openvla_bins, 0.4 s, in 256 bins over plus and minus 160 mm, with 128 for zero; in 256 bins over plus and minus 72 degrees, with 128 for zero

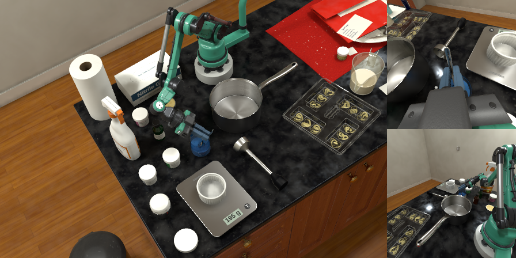R 38 20 1477, 85 48 22, -31 79 -52, 6. Camera 1314, -10 -57 -82

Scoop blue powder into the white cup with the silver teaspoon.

132 131 130 136 108 141 1
